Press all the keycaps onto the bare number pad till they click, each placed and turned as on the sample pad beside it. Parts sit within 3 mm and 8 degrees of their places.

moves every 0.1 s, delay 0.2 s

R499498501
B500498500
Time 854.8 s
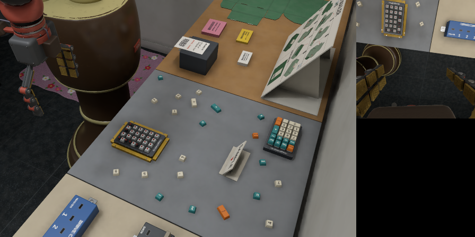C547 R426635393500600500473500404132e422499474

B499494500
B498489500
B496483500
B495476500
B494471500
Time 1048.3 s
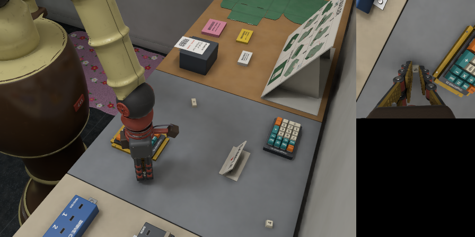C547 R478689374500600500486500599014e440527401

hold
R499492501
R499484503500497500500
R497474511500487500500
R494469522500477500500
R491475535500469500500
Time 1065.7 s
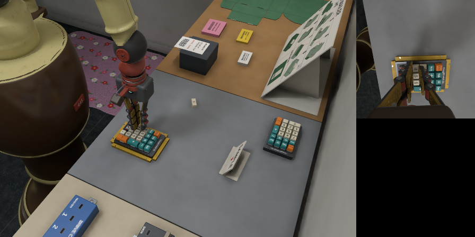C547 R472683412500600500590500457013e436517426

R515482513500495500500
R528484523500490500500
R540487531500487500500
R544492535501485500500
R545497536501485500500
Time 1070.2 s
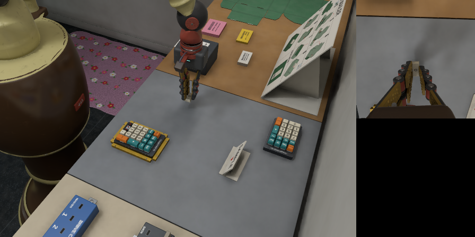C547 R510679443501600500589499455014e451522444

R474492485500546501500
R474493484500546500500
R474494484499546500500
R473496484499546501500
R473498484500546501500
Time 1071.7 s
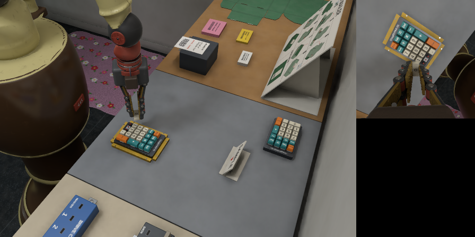C547 R468676418500600500400500495014e430510430

R494509497499519501500
R498505499500507500500
hold
hold
hold
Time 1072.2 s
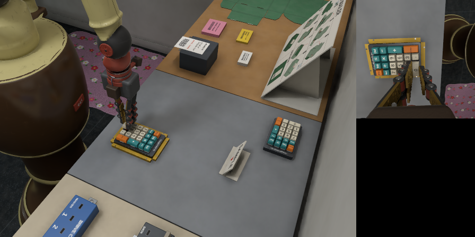C547 R463681414500600500410500543014e430513426

R499502500
R500505500
R500505500
R499502500
R498501500
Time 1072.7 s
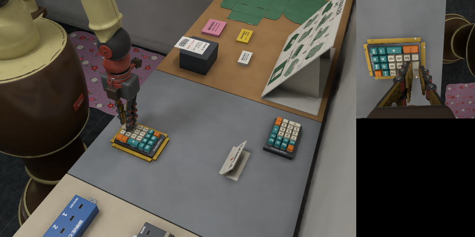C547 R463683414500600500410500543014e432515426

R498500500500500500510
R498500500500500500505
hold
hold
hold
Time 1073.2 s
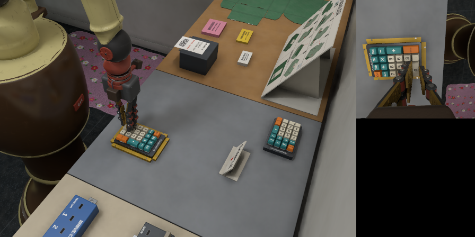C547 R463683414500600500410500543014e432515426

hold
R500500499
R500498499
R499497499
R499497499
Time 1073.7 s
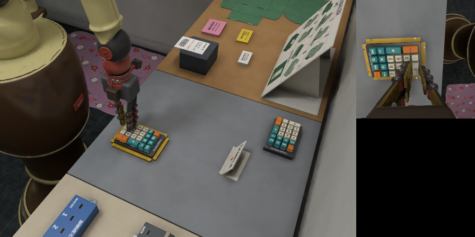C547 R462683414500600500410500543019e432515426

hold
R499498500
R499498500500500500487
hold
hold
hold
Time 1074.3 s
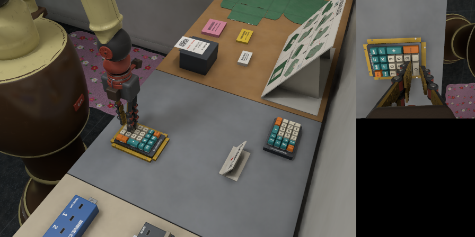C547 R463682414500600500410500543020e432514426

hold
hold
hold
hold
R499501500
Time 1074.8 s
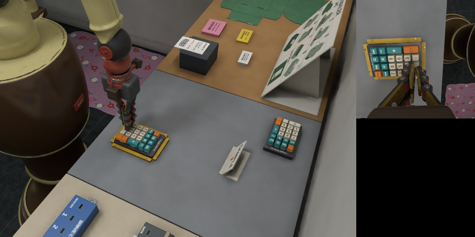C547 R463682414500600500410500543003e432514426

R498504500
R498506500
R498507500
R498509500
R498508500500500500497
R498505500500500501507
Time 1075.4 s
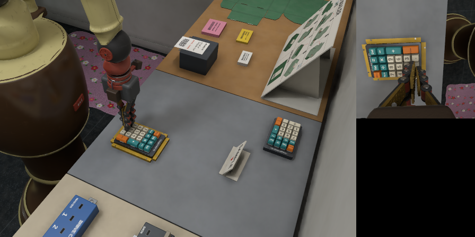C547 R463684414500600500410500543001e433516426

R498499500
R498496500
hold
R498496500
hold
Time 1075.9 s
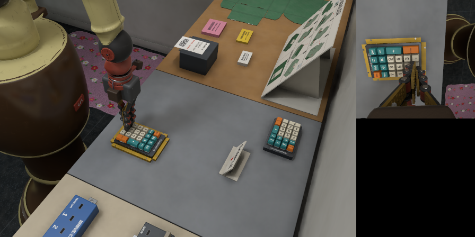C547 R463683414499600500410499543000e432515426

hold
hold
hold
R500492499500500499514
R500482499500500499540
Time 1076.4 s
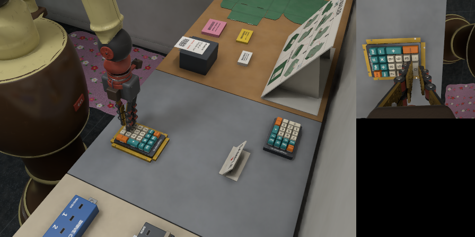C547 R462683414499600500410500543013e432515426

R502467496500500500540
R505455492500500500540
R509448485500500500540
R512447481501500501540
R513455480501500501540
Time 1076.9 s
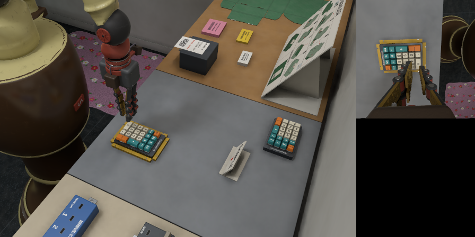C547 R465664411501600499410501543023e419503430

R512466482500500501540
R508478487500500501540
R504487492
R501494496
hold
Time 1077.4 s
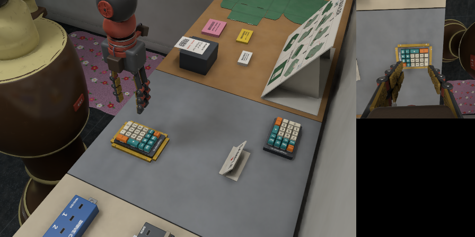C547 R470648403500600500410500543067e412497431

hold
hold
hold
hold
hold
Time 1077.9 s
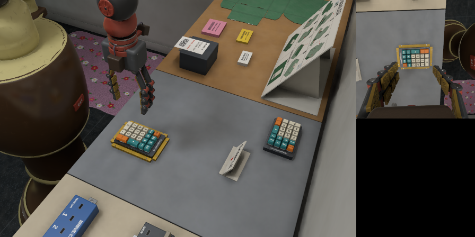C547 R470648403500600500410499543080e412497431

hold
hold
hold
hold
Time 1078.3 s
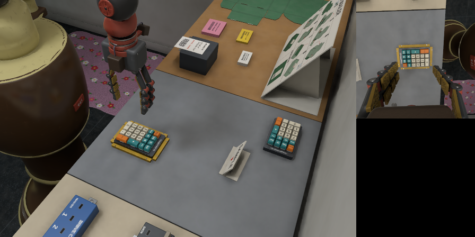C547 R470648403500600500410499543080e412497431

hold
hold
hold
hold
hold
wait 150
done
